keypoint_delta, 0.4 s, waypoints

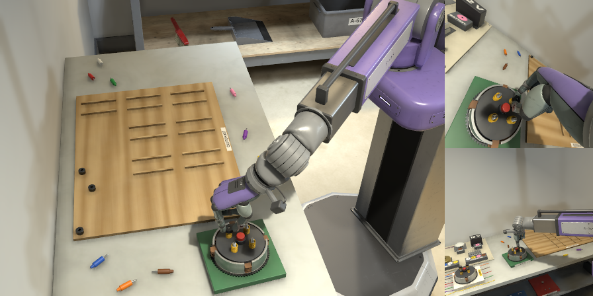R 17 898 747, 1 100 -1, -100 1 7, 0, tips 13 35 121, 17 61 122, 7 32 74, -8 28 67, -17 30 59. Base. Camera 1847, 0 67 74, 100 0 0

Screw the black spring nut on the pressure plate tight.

R501500498487499486507499518t504516493i502483495m500500497r500500498l500501500 B500500500
